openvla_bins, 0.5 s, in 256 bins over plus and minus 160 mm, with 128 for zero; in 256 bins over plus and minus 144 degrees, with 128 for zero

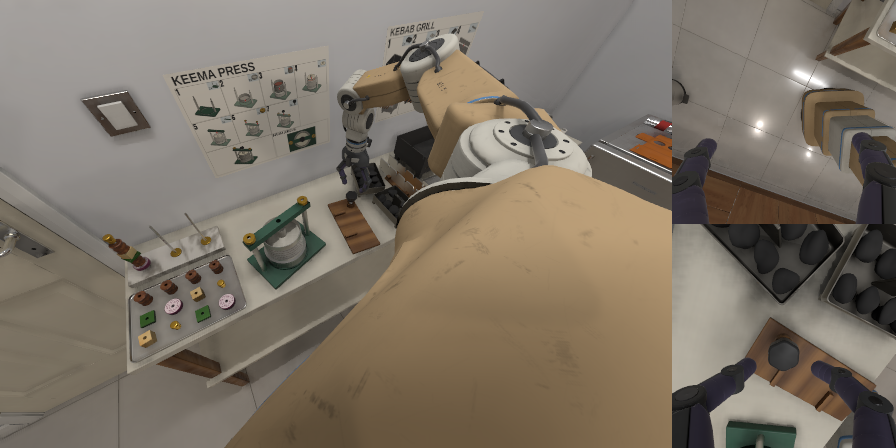R 58 -132 808, 0 62 78, 80 47 -38, 52, tips 0 -35 146, 0 34 147. L -508 383 101, 0 62 79, 56 -65 51, 126, tips 0 75 146, 0 -74 147. Base. Head -56 52. Camera 662, 0 -62 -79

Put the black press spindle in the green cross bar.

128 128 129 128 128 128 106 128 128 128 128 128 128 128 128 128 128 128 128 255 128 128 128 128 128 128 128 128 128 128 128
